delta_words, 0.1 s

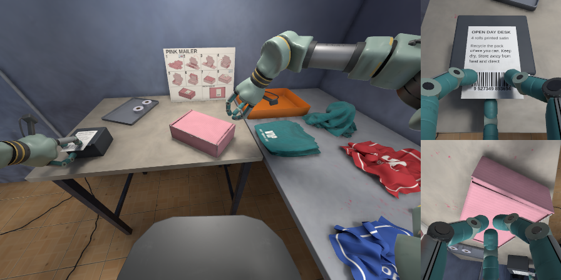R 90 287 470, -37 90 24, -61 -4 -79, 8, tips 0 -12 146, 10 5 147, -10 6 147. L -501 358 357, -9 65 76, 82 -38 43, 38, tips 0 27 147, 23 -13 146, -23 -14 146. Base. Camera 1292, 0 67 74, 100 0 0

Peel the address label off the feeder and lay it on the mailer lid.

R right 0 tipaway 0 open 1t500500500i500500500m500501500 L away 5 tipaway 0 open 1i500500500m500500500 B500500500
